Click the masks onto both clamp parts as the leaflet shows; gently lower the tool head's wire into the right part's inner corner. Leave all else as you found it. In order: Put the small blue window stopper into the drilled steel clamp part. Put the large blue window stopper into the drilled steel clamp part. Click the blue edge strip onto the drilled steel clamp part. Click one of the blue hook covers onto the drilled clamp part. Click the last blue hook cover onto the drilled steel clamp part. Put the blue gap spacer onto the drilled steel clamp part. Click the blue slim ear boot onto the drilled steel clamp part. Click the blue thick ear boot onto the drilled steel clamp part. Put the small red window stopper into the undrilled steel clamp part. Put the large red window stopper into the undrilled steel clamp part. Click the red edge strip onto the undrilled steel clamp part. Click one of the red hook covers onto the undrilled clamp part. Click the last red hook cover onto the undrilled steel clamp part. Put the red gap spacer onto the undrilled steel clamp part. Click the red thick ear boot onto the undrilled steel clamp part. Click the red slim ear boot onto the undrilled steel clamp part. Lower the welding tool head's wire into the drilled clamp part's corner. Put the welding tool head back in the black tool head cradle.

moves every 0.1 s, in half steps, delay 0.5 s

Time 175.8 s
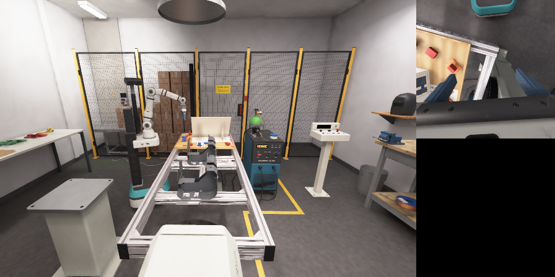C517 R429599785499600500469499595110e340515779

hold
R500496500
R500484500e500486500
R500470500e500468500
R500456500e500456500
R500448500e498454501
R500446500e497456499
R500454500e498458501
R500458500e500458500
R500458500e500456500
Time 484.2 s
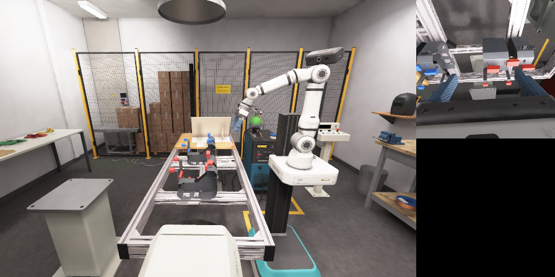C517 R538564517460591501499501400105e651483510

B466478483
B468479483
B471479484
B473479484
B475480483
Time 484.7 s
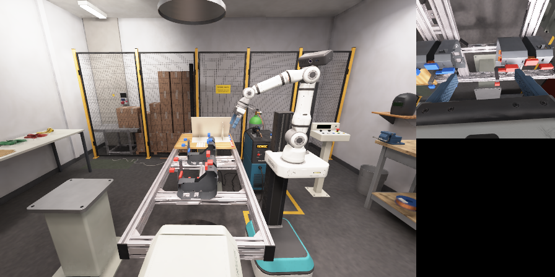C517 R539564536460591501500501400105e651483530

B478480483
B480480483
B482480482
B485480482
B487480482
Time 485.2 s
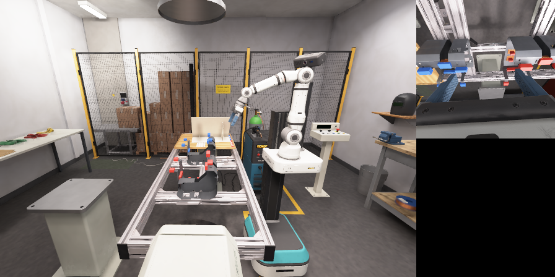C517 R539564550460591501500501400105e651483544

B489480482
B492480483
B495480483
hold
hold
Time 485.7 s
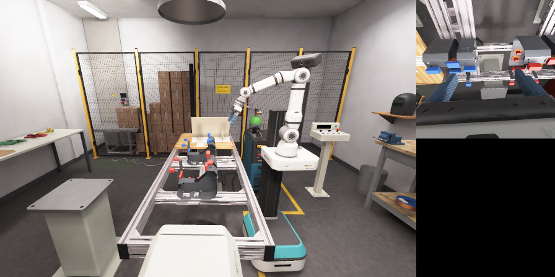C517 R539564559460591500501501400105e651483553

hold
hold
hold
hold
B499500499
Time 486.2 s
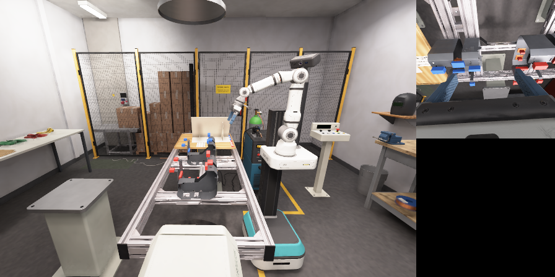C517 R538564564460591501499501400105e651483555

B498500495
B495500489
B491500480
B488500470
R500500504 B486500461
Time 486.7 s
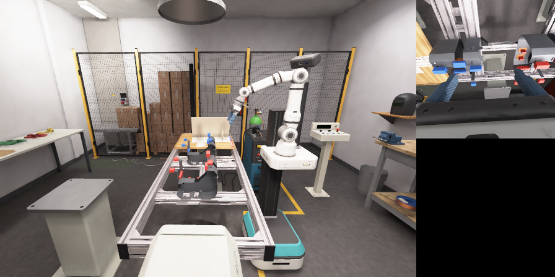C517 R538564564460591501498501400105e651483555

B483501450
B480502441
B477502433
B474503425
R500500500 B472504416
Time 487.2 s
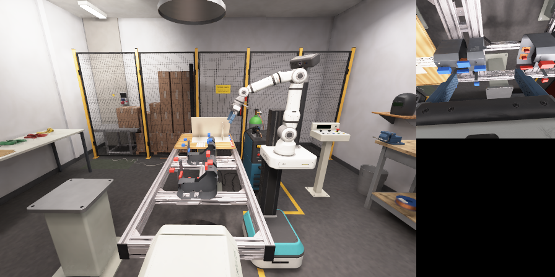C517 R538564571460591502496501400105e650483559

B469506410
B467506405
B465508401
B463510400
R501500502 B461512399
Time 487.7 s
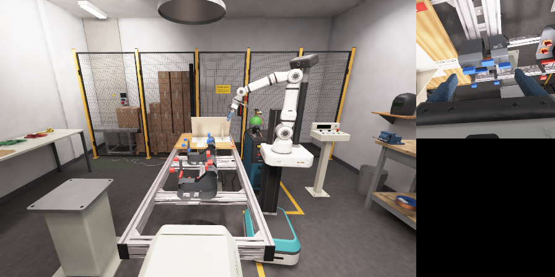C517 R540564598460591508482501402105e649483571

B462510404
B461511407
B458516414
R513496499 B456517412
B458514409
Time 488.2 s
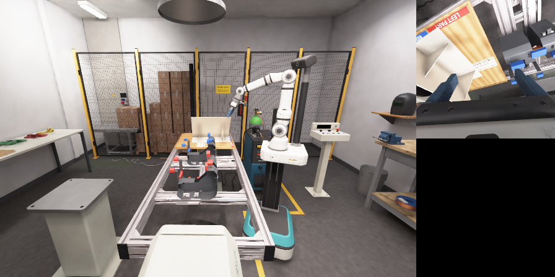C517 R553564644464592519456501410105e651483589

B455517409
B451522415
B454519414
B456515414
B454521419
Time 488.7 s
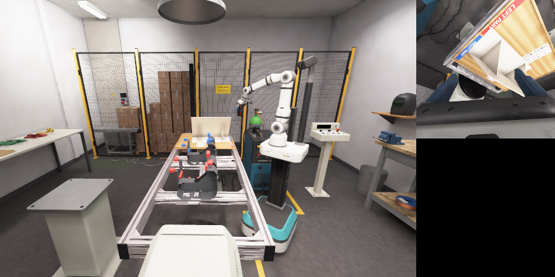C517 R585563694471591530429500430105e657483610

B455525418
B460520416
B461522416
B460528430
B463528427
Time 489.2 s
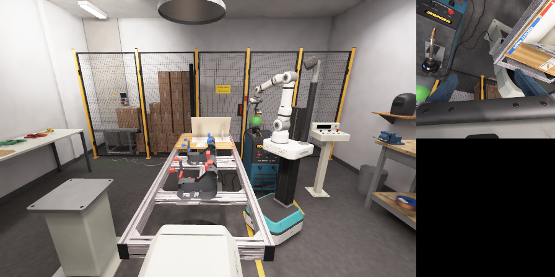C517 R627565732484592536410501456105e675483627

B467525427
B467529432
B468534440
R515490480 B472531440
B475530441
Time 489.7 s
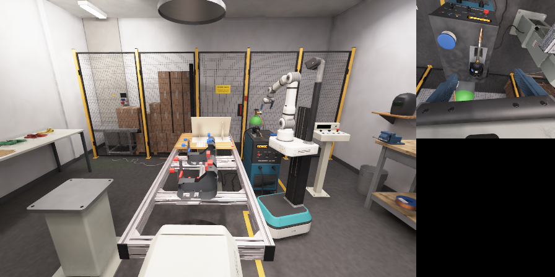C517 R685563750494591540401500485105e694483640

B475535455
B477536457
B481535460
R491506513 B482536467
B481539478
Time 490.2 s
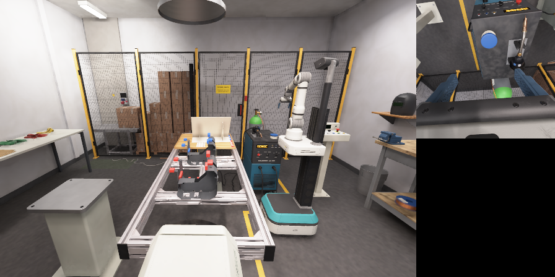C517 R732563756505591540401501512105e712483645

B482539480
R501498497 B485538486
B487539494
R497500499 B490540503
B495540508
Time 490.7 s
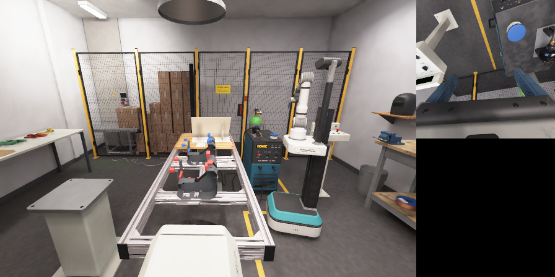C517 R760564754512592538404501527105e722483646

B502540512
B512540511
B522538505
R496500502 B530536508
B537536515
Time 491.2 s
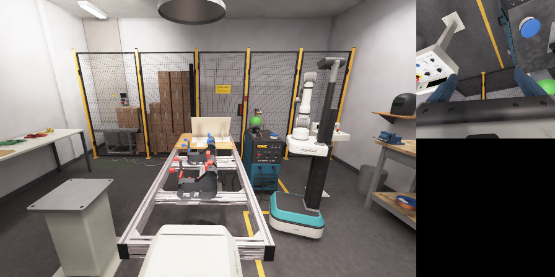C517 R771563750514591538406501533105e726483646

B543535522
B548534527
B551534531
B553533533
B552533533
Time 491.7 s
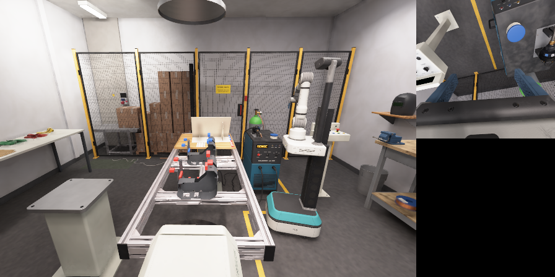C517 R750564755510591539403501525105e712483647

R497500499 B549532534
B544532530
B539532526
B531532520
B524532513
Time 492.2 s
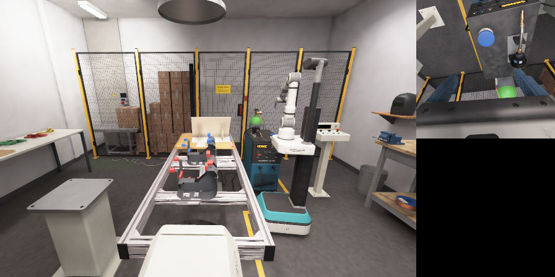C517 R708564760506591540401501512105e684483650

R504500500 B515532505
hold
R504500500
hold
hold
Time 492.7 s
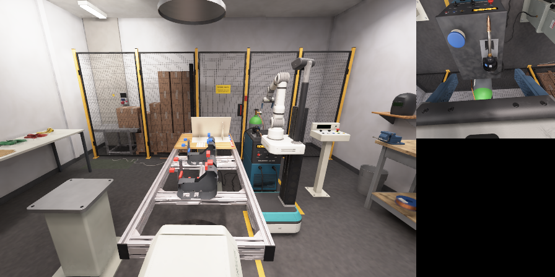C517 R673564763501591540400501501105e664483650

R496500500
hold
hold
hold
hold
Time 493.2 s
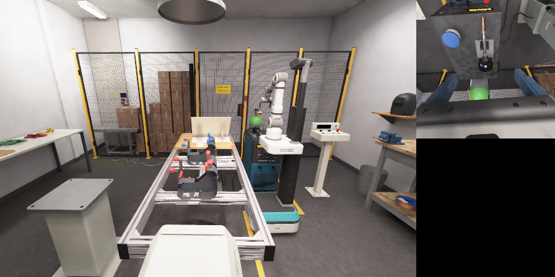C517 R672564763501591540400501501105e662483650

hold
hold
R502508508 B500500500
R502522519498500501500
R507542534494500501500
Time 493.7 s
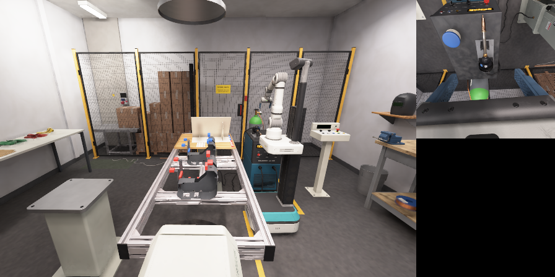C517 R672564763501591540400501501105e663483650

R510560550489502501500
R512572563485502501500
R514580567483502501500
R514582568483502501500
R514582568483502501500
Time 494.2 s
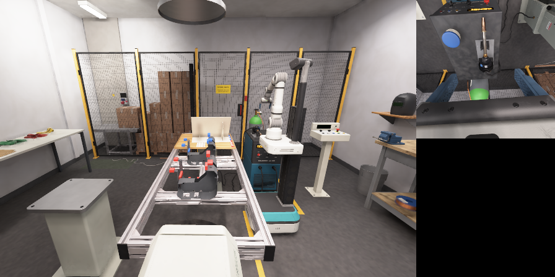C517 R672567765501592540400500501105e663483656

R515580570483502501500
R516580572483504501500
R517580569483504501500
R517580569483502501500
R517578569485502501500
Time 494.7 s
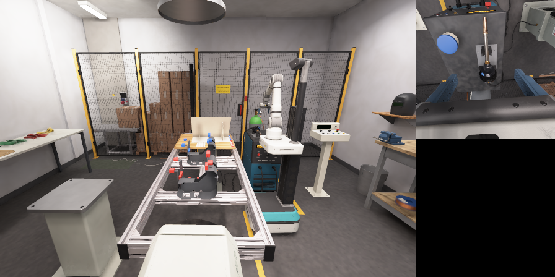C517 R675586781501597526400500503105e667488687

R517576569485502501500
R515566559487502500500
R512552550491502500500
R509534533496502500500
R505520520
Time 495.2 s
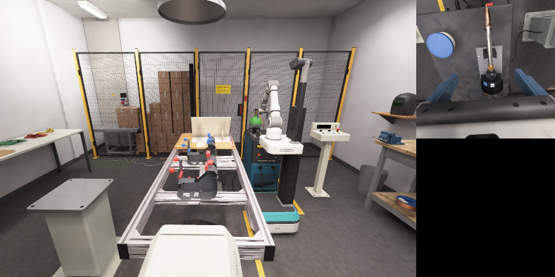C517 R679607800500600509400499505105e671504717

R502508510
hold
R500500500
hold
hold
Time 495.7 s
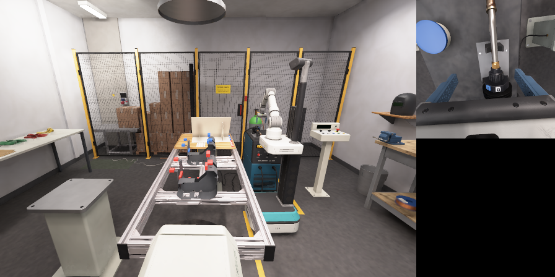C517 R682621813500600500400500507105e673519732

R496500506
R493504512500498500500
R486512527
R480518538
R476524547500498500500
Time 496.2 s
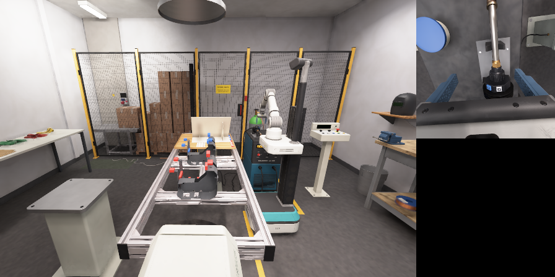C517 R683622813500600500400500507105e673519732

R474530552
R480540551500498500500
R486548546
R496554537
R500558529500500500483
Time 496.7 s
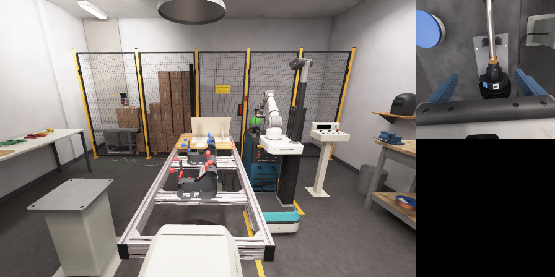C517 R679625820500600500400500506105e671526737

R502564519
R501566511
R500560504502500499500
R501552502
R500542500
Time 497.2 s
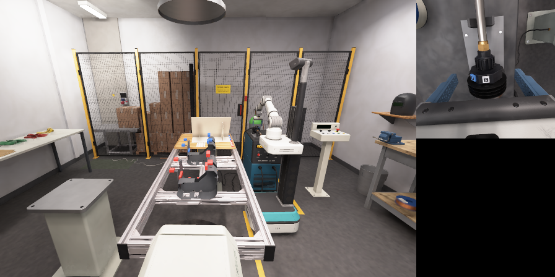C517 R676637831500600499400500505105e670543747

R500534500
R500520500
R500512500
R500506500
hold
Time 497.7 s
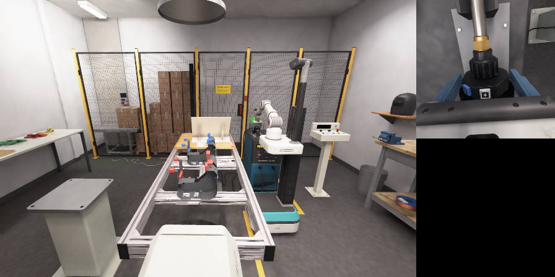C517 R676652833500600500400500505088e670552750

hold
hold
R501498502
R500500504
R500500504
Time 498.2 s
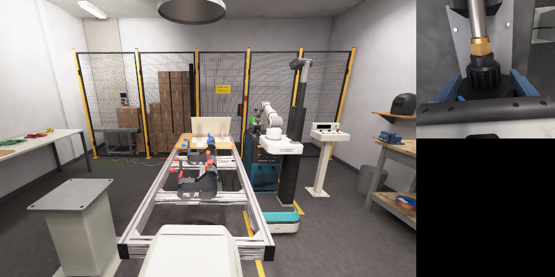C517 R676657833500600500400500505088e670554751

R500500504
R501498506
R501500506
R501500506
R500500504
R500500504
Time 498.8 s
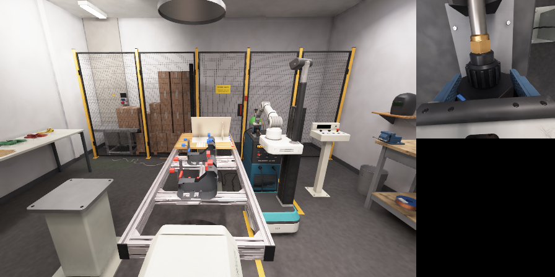C517 R676656834500600500400500505088e671555751

R499500507
R499500507
R500500500
hold
hold
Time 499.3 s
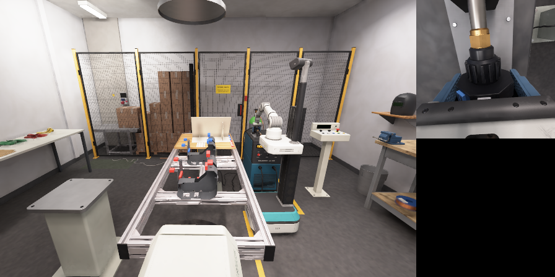C517 R676656836500600500400500505088e671557752

hold
hold
hold
R501502502
R499506503500500500460
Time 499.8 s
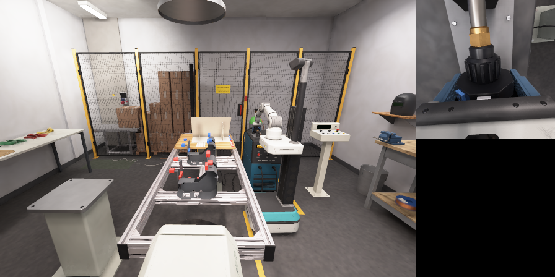C517 R676657836500600500400500505088e671557752

R499506503500500500460
R499504503500500500460
R501502502500500500460
R499502503500500500490
R499502503500500500490
R499502503500500500490
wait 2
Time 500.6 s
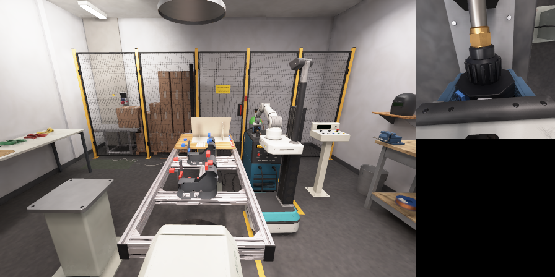C517 R676657836500600500400500504078e671558752

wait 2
R499500503501500497500
R501500502500500496500
R501498502500500491500
R503496501501500488500
R503492501502502486500
R504488500502502481500
R504482500502502477500
R504476500503502474500
R506470499505504469500
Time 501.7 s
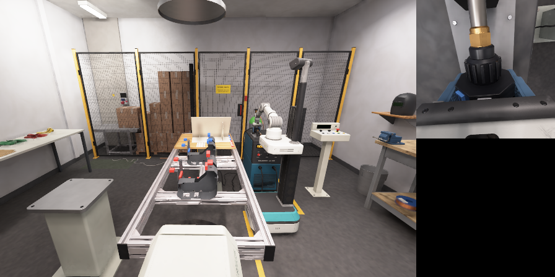C517 R676657836504600500400504504078e669558752

R507466497504504467500
R507464497506504466500
R505456497505504464500
R505454497505506464500
R501454497508506465500
